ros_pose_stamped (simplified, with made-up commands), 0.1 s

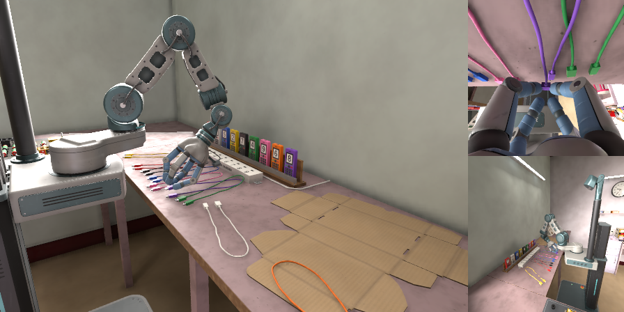R 304 -60 50, -69 4 -72, -55 -68 49, 21, tips 0 -23 157, 22 0 157, 0 17 156, -17 0 156. Base. Camera -41 -921 416, 54 79 -30, 83 -56 1
pose: {position: {x: 0.3040, y: -0.0595, z: 0.0504}, orientation: {x: 0.847, y: -0.379, z: -0.349, w: 0.134}}
gripper: {position: 0.0210}
thumb: {thumb_x: 0.0000, thumb_y: -0.0226, thumb_z: 0.1572}
index: {index_x: 0.0220, index_y: 0.0000, index_z: 0.1566}
middle: {middle_x: 0.0000, middle_y: 0.0174, middle_z: 0.1557}
ring: {ring_x: -0.0172, ring_y: 0.0000, ring_z: 0.1556}
base: {forward: 0.0000, left: 0.0000, turn_left: 0.000}

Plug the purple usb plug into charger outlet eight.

pose: {position: {x: 0.3029, y: -0.0692, z: 0.0364}, orientation: {x: 0.826, y: -0.382, z: -0.390, w: 0.142}}
gripper: {position: 0.0193}
thumb: {thumb_x: 0.0000, thumb_y: -0.0209, thumb_z: 0.1566}
index: {index_x: 0.0194, index_y: 0.0000, index_z: 0.1556}
middle: {middle_x: 0.0000, middle_y: 0.0179, middle_z: 0.1556}
ring: {ring_x: -0.0177, ring_y: 0.0000, ring_z: 0.1555}
